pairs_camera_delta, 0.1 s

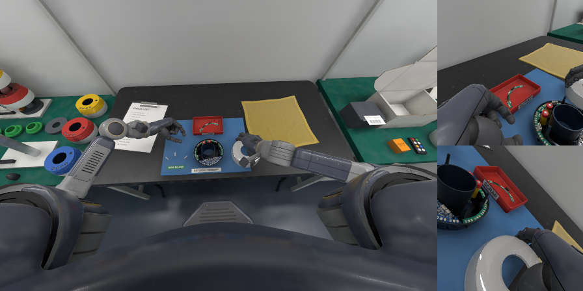R 121 33 660, -2 47 88, -39 -82 43, 96, tips 18 -18 120, 22 118 116, 4 119 117, -13 117 115, -27 108 100. L -159 -35 620, 57 53 63, -37 85 -39, 8, tips 15 -31 125, 16 -64 126, 7 -43 74, -10 -40 66, -21 -39 59. Base. Head -3 62. Camera 1369, 0 -47 -88

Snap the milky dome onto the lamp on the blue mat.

R: position x=+0 y=+1 z=+2 rotation rx=-0.4 ry=+0.3 rz=+0.2 thumb thumb_x=+0 thumb_y=+43 thumb_z=+5 index index_x=-2 index_y=-32 index_z=+8 middle middle_x=+0 middle_y=-20 middle_z=+5 ring ring_x=+1 ring_y=-7 ring_z=+3 little little_x=-1 little_y=+1 little_z=-1 | L: position x=-17 y=+1 z=+2 rotation rx=-3.9 ry=+5.0 rz=-5.4 grip=+1 thumb thumb_x=+0 thumb_y=+0 thumb_z=+0 index index_x=+0 index_y=+0 index_z=+0 middle middle_x=+0 middle_y=+0 middle_z=+0 ring ring_x=+0 ring_y=+0 ring_z=+0 little little_x=+0 little_y=+0 little_z=+0 | base forward=+0 left=+0 turn_left=+0.0 | head pan=+0.0 tilt=-0.1
